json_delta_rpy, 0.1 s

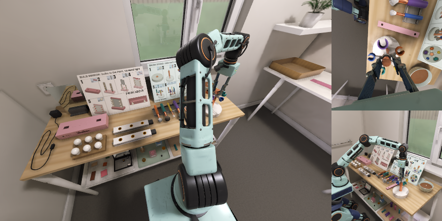R 454 -398 190, 1 0 -100, 91 40 1, 38. Base. Head -18 47. Camera -4 110 623, 65 -21 -73, -31 -95 0

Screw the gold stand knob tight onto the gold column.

{"arm": {"position": {"x": -0.1, "y": -0.1, "z": -0.6}, "rotation": {"roll": -0.4, "pitch": 0.1, "yaw": 12.3}}}
